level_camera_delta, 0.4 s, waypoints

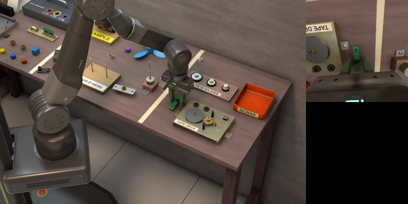R 61 1326 1351, 0 100 0, -85 0 53, 32. Base. Camera 1341, -1 70 71, 100 2 0

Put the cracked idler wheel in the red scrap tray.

R514440484500500500500
